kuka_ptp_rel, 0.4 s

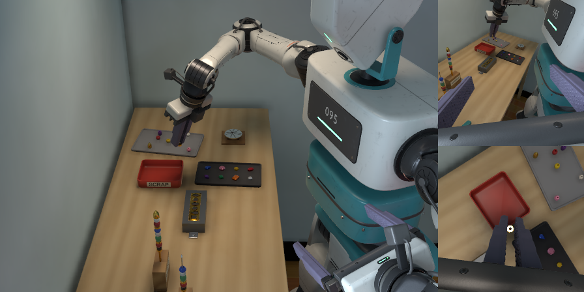R joints 66 82 -67 130 -114 99 109, 369 -422 968, 17 -34 -93, -89 -45 0, 12. L joints 5 54 35 116 -40 103 -27, 279 258 1180, -6 -95 -32, -96 -4 29, 128. Torso joints 397. Base. Camera 677 799 1780, -28 -79 -55, -94 34 -1

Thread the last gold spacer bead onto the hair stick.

R: PTP_REL {A1 1.91, A2 -8.66, A3 1.81, A4 4.82, A5 0.38, A6 3.71, A7 -5.25}
R: GRIP(8.2)
